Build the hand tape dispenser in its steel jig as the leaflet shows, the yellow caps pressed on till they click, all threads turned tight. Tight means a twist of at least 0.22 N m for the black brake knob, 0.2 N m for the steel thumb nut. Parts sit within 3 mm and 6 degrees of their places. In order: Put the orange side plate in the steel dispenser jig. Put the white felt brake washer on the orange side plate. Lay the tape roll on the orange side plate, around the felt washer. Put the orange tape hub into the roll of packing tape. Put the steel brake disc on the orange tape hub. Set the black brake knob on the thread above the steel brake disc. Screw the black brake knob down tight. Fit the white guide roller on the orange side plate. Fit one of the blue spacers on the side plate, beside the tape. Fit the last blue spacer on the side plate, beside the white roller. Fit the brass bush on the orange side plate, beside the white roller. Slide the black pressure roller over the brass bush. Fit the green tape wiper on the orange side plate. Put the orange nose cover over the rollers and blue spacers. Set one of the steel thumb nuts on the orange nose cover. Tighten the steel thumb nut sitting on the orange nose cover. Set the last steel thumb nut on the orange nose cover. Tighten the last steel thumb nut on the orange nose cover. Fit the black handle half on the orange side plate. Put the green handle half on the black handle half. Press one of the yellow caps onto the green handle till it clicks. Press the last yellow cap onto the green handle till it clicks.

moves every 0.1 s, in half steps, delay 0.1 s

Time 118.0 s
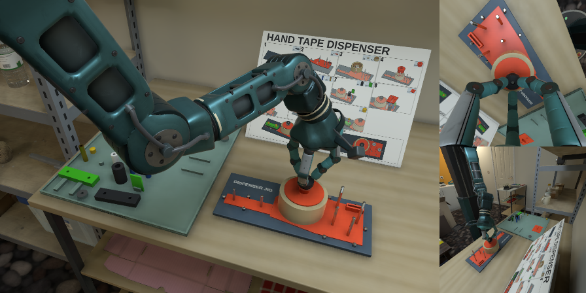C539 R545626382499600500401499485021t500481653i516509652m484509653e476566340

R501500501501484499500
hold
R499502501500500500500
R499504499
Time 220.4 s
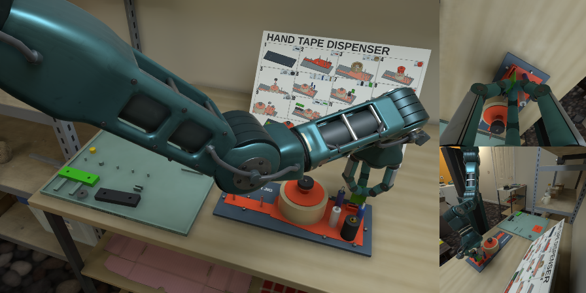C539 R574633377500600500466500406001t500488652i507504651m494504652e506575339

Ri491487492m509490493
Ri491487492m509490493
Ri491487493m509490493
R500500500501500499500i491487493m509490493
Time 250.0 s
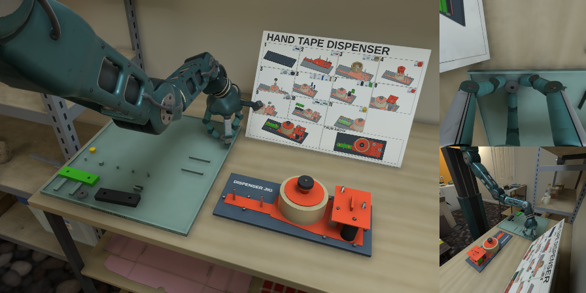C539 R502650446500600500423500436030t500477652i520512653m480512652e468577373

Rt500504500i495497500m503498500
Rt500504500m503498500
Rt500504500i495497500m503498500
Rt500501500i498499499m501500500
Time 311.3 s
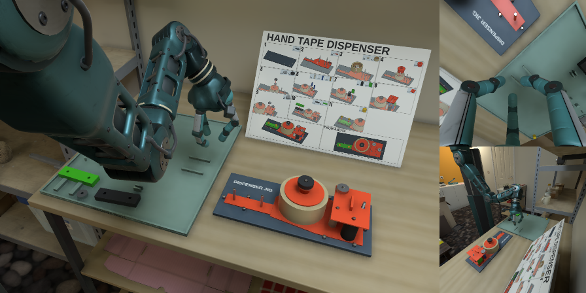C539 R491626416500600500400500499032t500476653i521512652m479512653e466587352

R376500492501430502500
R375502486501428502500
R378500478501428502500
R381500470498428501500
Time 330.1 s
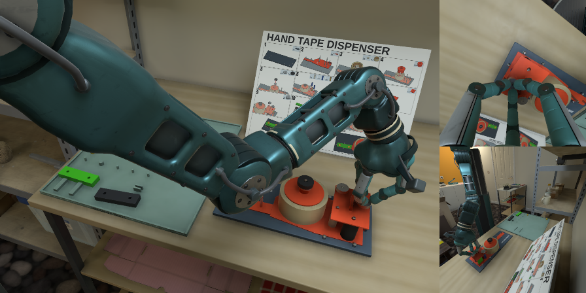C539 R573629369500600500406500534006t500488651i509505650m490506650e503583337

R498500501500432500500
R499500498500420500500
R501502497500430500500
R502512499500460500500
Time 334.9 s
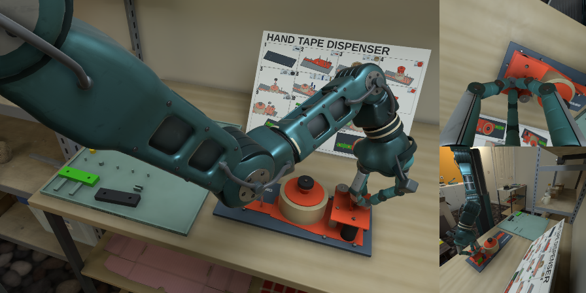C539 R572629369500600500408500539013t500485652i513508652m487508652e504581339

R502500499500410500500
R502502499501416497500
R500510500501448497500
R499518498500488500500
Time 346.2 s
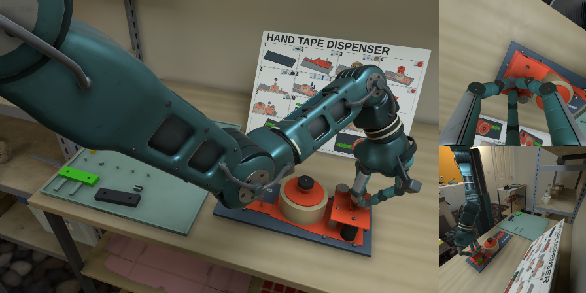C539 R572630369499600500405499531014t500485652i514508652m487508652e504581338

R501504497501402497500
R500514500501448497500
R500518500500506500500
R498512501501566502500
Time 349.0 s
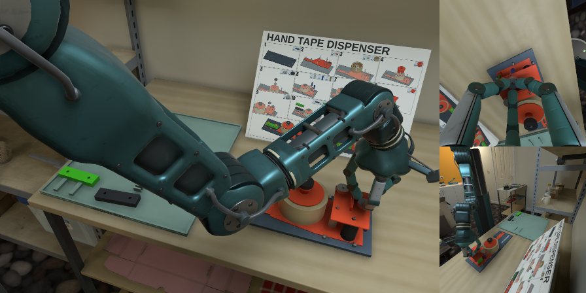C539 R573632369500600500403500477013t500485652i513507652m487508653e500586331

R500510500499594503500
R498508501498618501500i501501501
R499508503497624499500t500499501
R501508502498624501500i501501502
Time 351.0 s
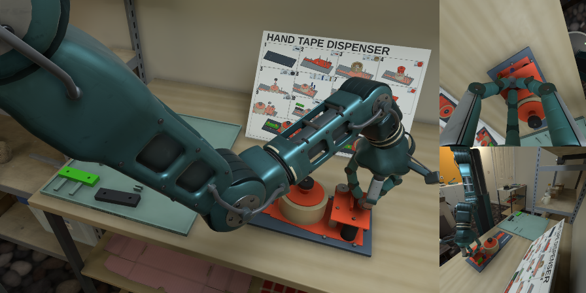C539 R573631369500600500403500477014t500484653i514508653m487508653e500586331

R500514500501556502500
R498508501501600502500
R498508501498620501500
R501508502498624501500t500501500
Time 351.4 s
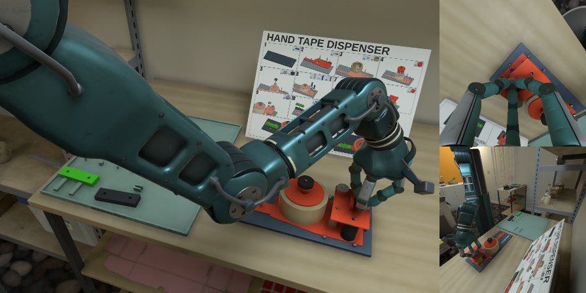C539 R572632369499600501403499524014t500484653i513508653m487508653e502584335

R500508500498624501500
R500508500496622502500
R500508500496610502500t500501500
R500508500496600502500t500500499
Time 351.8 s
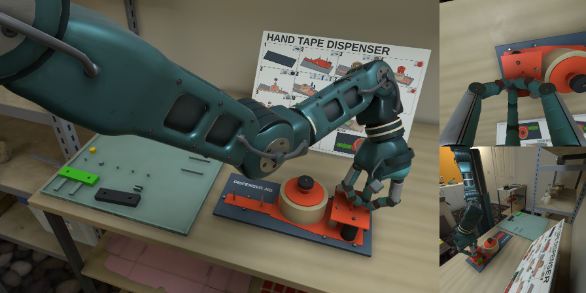C539 R573632369500600501464499593014t500485653i513508652m487508653e514569346

R499502498496572502500
R499492498498534501500
R499488498498482501500
R499492498500432500500
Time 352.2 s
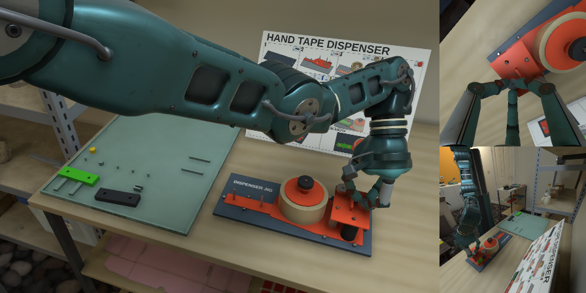C539 R573631369500600501493499600014t500485652i513508653m487508653e519562349

R497496499500400500500t500500501
R496498497500386500500
R499500498500380500500
R499502498502378499500
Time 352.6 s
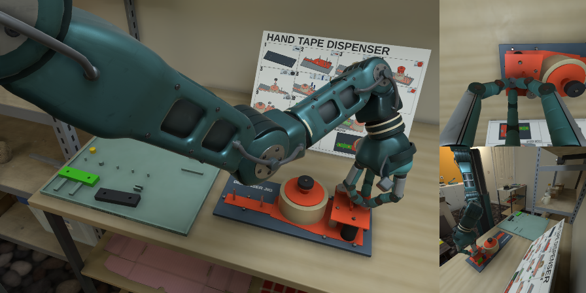C539 R572630369499600500428499569014t500485653i513508653m487508653e509575343

R499500498502380499500
R499500498502380499500
R502504499501402497500
R502514499501448497500
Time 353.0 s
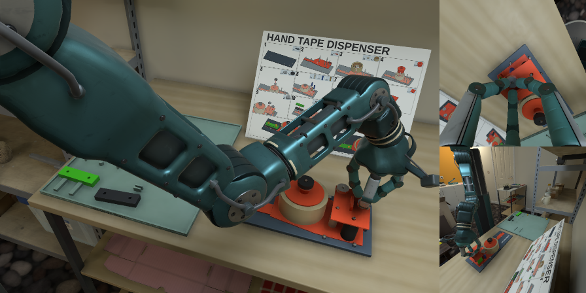C539 R572630369499600500401499489014t500485653i513508653m487508653e501585334

R499518498500506500500
R497514499501568502500
R498510501499608503500
R498510501499622503500
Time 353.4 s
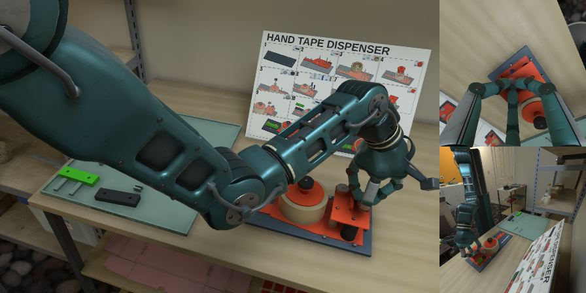C539 R573632369500600501400500507014t500485653i513507652m486508653e501586333

R499510503498624501500
R499508503498624501500t500500499
R500508500498618501500
R500508500496608502500
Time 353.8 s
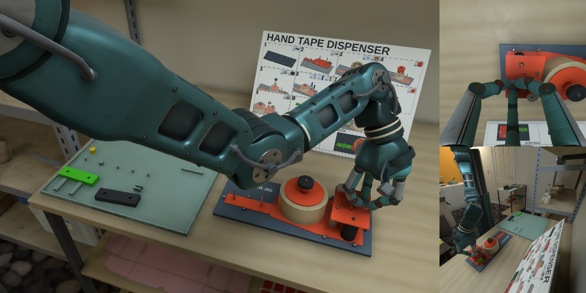C539 R573632369500600502442498582014t500485652i513508652m486508653e508576342

R500508500496596502500m501500499
R500500500496566500500
R499490498498526501500i501501501
R500488500498472501500
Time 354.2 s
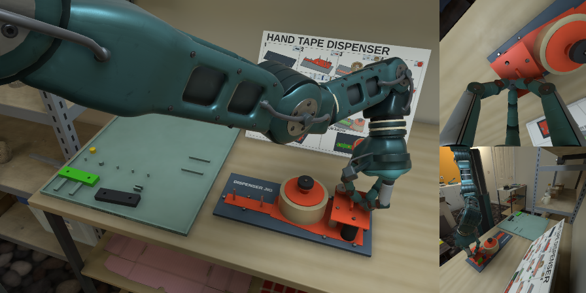C539 R573631369500600501495499600014t500484652i513508653m487508652e519562349

R499494498500422500500
R497498499500394500500t500500501m500500501
R496498497500384500500
R499498498500380500500
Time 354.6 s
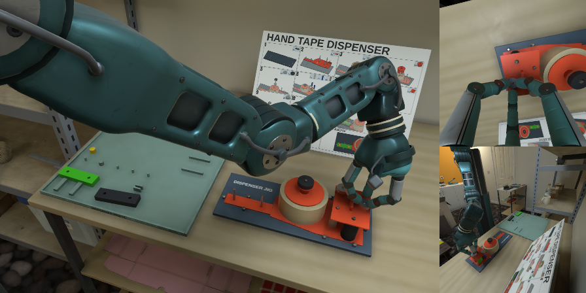C539 R572630369499600500432499574014t500484653i514508653m487508653e508576343

R501502497502380499500
R501502497502380499500
R499500498502380499500
R500500500501410497500
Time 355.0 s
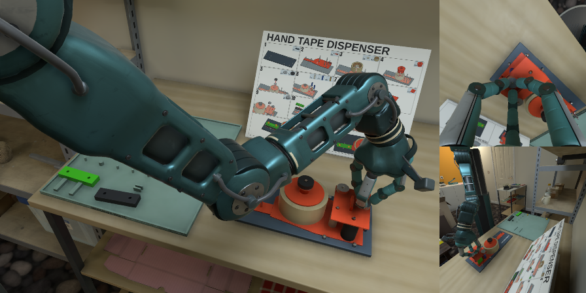C539 R572630369499600500400499505014t500484653i514508653m487508653e502584335

R502500499501458497500
hold
hold
hold
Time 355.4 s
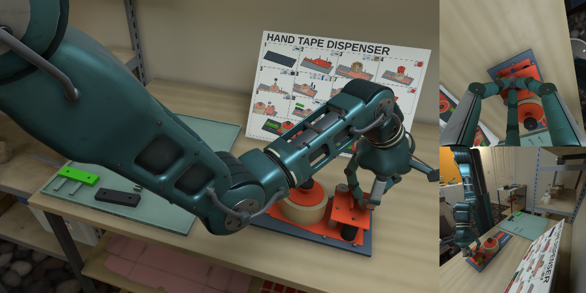C539 R573630369500600500403500475014t500484653i514508653m487508653e500586331

R497510499
R497518499501508502500
R497516499501550502500
R500510500498594501500i499500500
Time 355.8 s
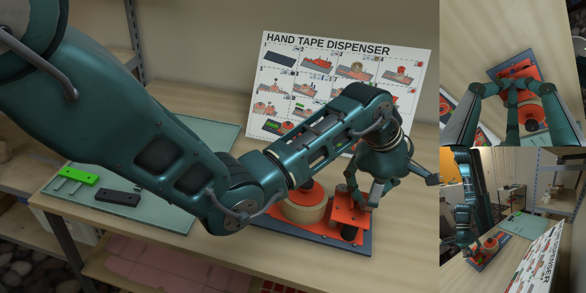C539 R573632369500600501402500482014t500485653i514508653m487507653e500586331

R500510500498616501500
R500508500498622501500
R500508500498624501500
R500508500496622502500
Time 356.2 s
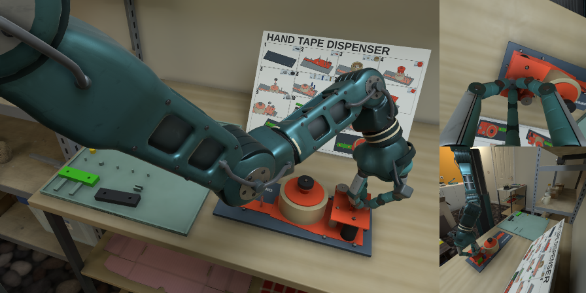C539 R572632369500600501420499561014t500485653i514508653m487507652e504581339

R500508500496612502500
R500508500496600502500t500499500
R500504500498578501500
R499494498499542503500
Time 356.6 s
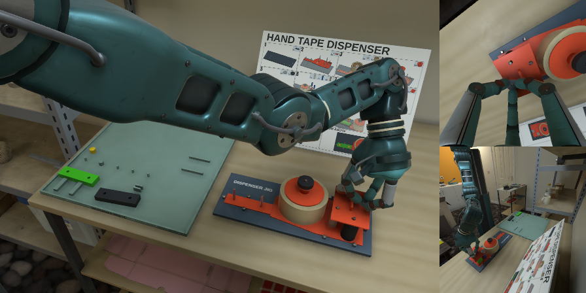C539 R573632369500600500485500599013t500485652i513507652m487508653e516566348

R499490498499494503500
R500492500500440500500
R498496501502402499500
R497498499500386500500
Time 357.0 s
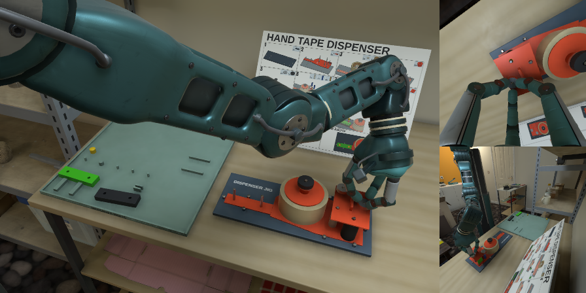C539 R573631369499600501467499594014t500484652i513508653m487508653e516567347

R499500498500382500500
R499502498500380500500
R501500497502380499500
R501500497502380499500
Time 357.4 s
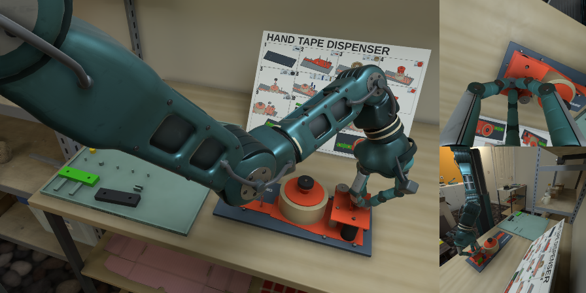C539 R572631369498600500407499535014t500484652i513508653m487508653e505581339

R499502498502394499500
R499512498501438497500
R500518500502494499500
R498516501501556502500
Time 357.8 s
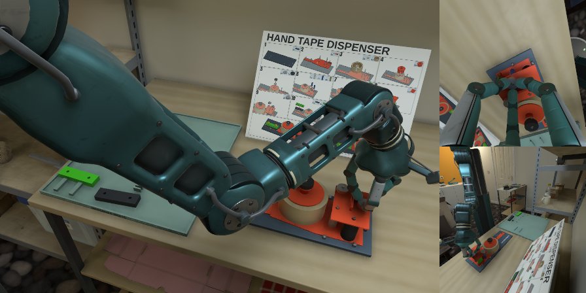C539 R573632369500600500402500479014t500484652i513508653m487507652e500586332

R500510500499600503500
R500510500498620501500t500501500
R500510500498624501500
R500510500498624501500m499501500
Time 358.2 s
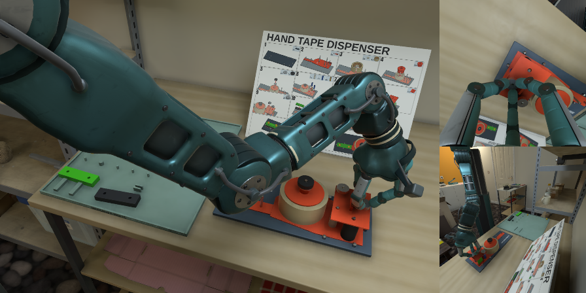C539 R573632369500600502416499555013t500485652i513508653m487507652e505580339

R500508500496620502500
R500508500496612502500
R498508501496602502500
R500502500496572502500t500499501
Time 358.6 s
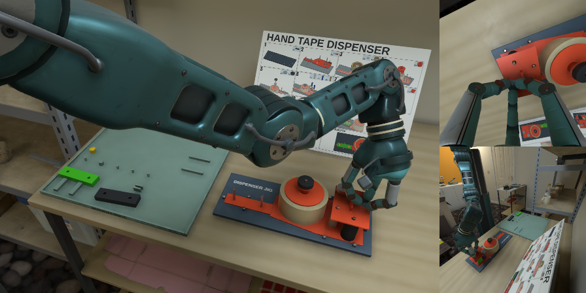C539 R573632369500600501473499596013t500485652i512507652m486508652e514569346

R499492498498534501500i501501501m500500501
R500488500498482501500
R499492498500432500500
R497496499500398500500m501500500
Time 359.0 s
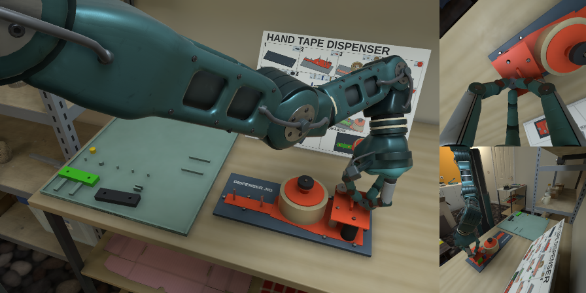C539 R573631369499600500481499598014t500484653i513508653m486508653e518564348

R496500497500386500500
R499500498500380500500
R499502498500380500500
R501500497502380499500
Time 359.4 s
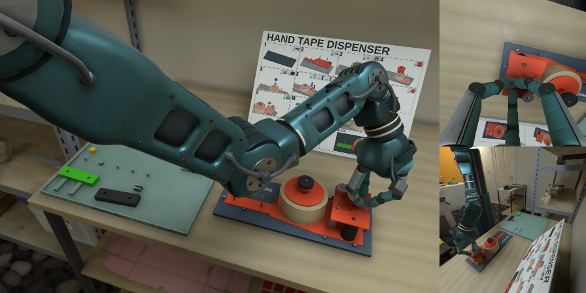C539 R572630369499600500414499551014t500484653i513508653m487508653e506579341

R501500497502380499500
R499504498501402497500
R499514498502448499500
R500518500501508502500
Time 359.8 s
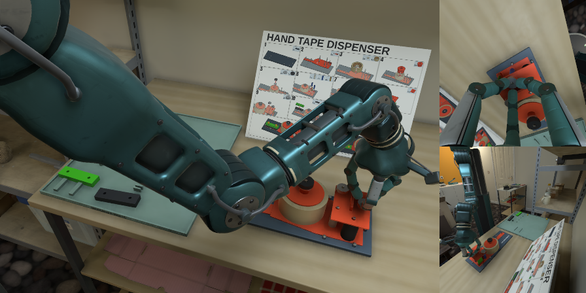C539 R572631369500600500403500477014t500484653i513508653m487508653e500586331

R500512500501566502500
R498510501498606501500
R500510500498622501500
R500510500498624501500t500500499
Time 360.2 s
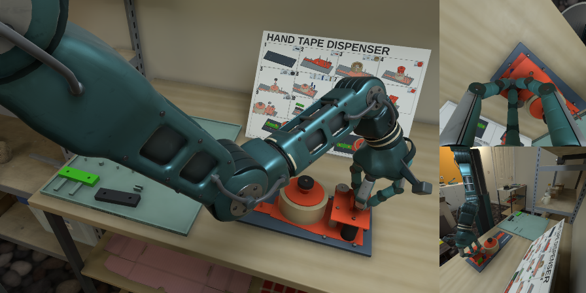C539 R573632369499600501404499528013t500485653i514508653m487507652e502584335

R497510499496624502500t500499500
R497508499496618502500i499500499
R499508498496606502500
R500508500496596502500m499500500
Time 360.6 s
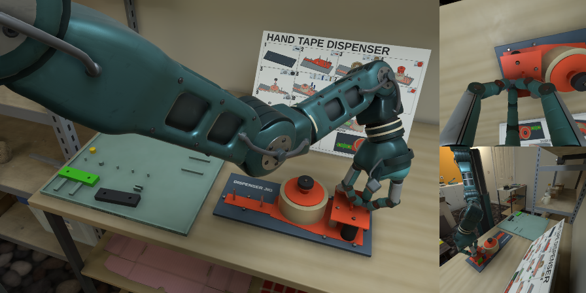C539 R573632369500600501459499591013t500485652i512507652m487508653e511573345

R499500498496568502500
R499490498i501500501
R499490498498476501500
R497492499500426500500
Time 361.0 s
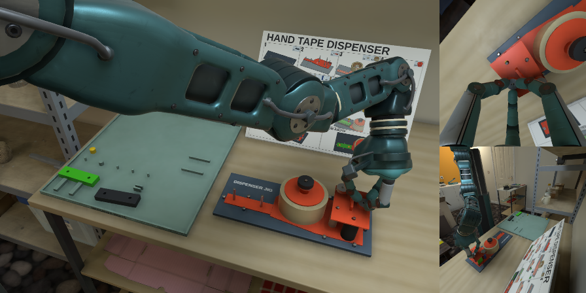C539 R573631369499600500493500600014t500484652i513508652m486508653e519561349

R495498498500396500500
R496498497502384499500m501500500
R499500498500380500500
R501500497500380500500
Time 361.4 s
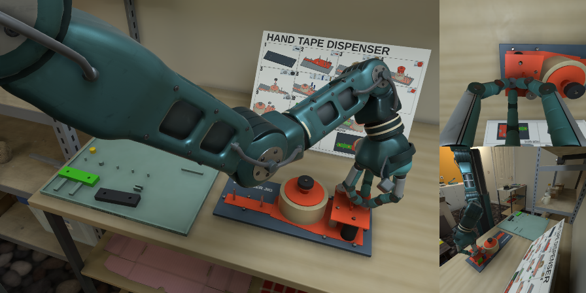C539 R572630369499600501426499567015t500484652i514508652m486508653e509576343

R501500497502380499500
R499500498502380499500
R499500498501406497500
R502500499501454497500
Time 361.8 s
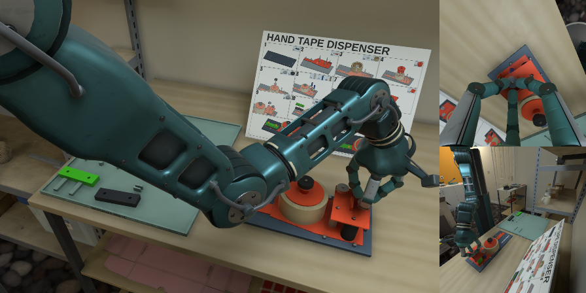C539 R572630369499600500401499487014t500484652i514508652m487508653e501585333

hold
R500502500501498502500
hold
hold
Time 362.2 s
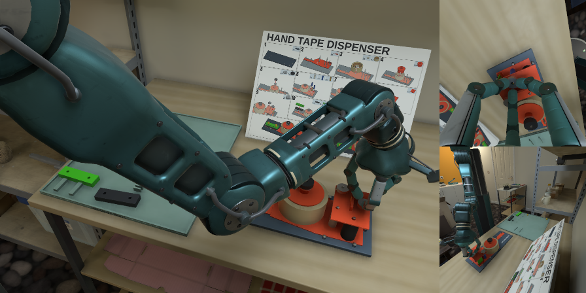C539 R573631369500600500403500475014t500484652i514508652m487508653e500586331

R499510498
R500518500500510500500
R498516501498550501500
R498510501498594501500
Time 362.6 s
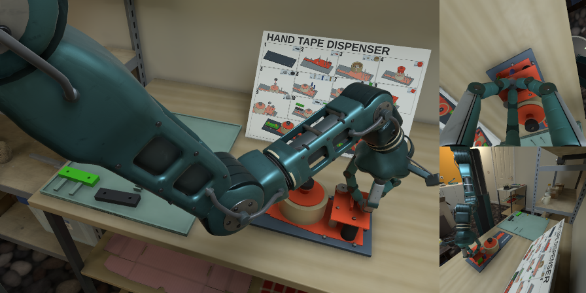C539 R572632369500600500402500482014t500484652i514508652m487507652e500586331

R500510500498616501500t500501500
R500510500498622501500m499501501
R500510500498624501500
R500510500496622502500m498501501
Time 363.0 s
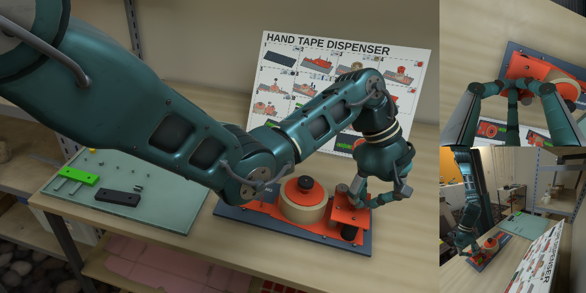C539 R573632369500600501420499560013t500485652i514508652m488507652e505581339

R499508498496610502500
R499508498496598502500
R500504500498578501500
R499496498498544501500t500499501
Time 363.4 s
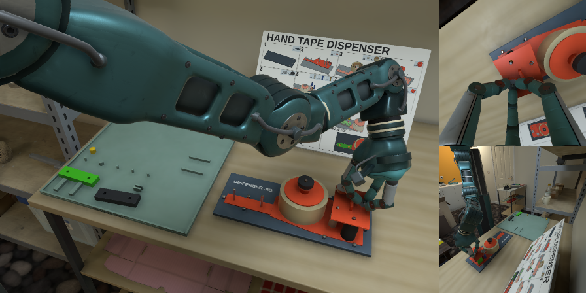C539 R573632369500600500490500599013t500486652i513507652m487508652e518563349

R499490498499498503500i501501501
R500490500501444502500
R498496501500406500500m501500500
R495498498500388500500
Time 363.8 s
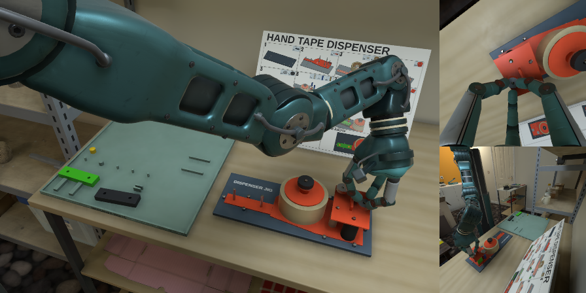C539 R573631369499600501469499595015t500485653i513508652m486508653e516566347

R497498499500382500500
R499502498502378499500
R501502497502378499500
R501500497502380499500
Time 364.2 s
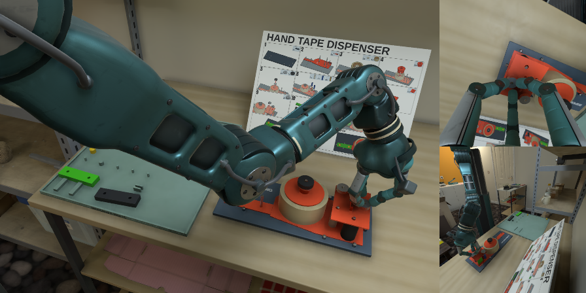C539 R572631369499600500407499537014t500485653i514508653m487508653e505581339

R502502499502392499500
R502512499501434497500
R500518500502488499500
R497514499501550502500
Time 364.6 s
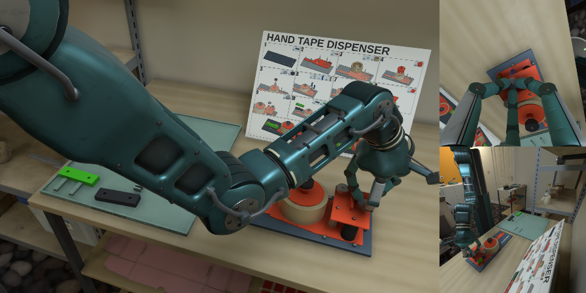C539 R573632369500600500403500477014t500485653i514508653m487508652e500586332

R497510499499598503500t500500499
R500510500498620501500
R500510500498622501500m499501501
R499510498496624502500t500501500
